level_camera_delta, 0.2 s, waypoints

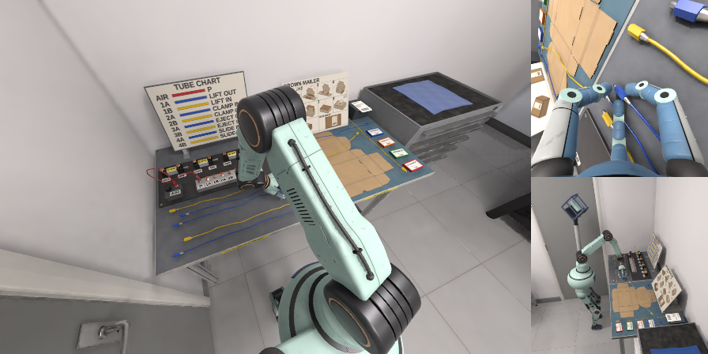R 103 692 461, 69 67 28, -62 74 -25, 22, tips 0 -21 146, 16 8 145, -16 8 145. Base. Head -20 53. Camera 709, 0 80 60, 100 0 0

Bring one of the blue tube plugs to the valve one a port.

R500501500500500500514t500500500i506507503m492509503 B500500500 E502500
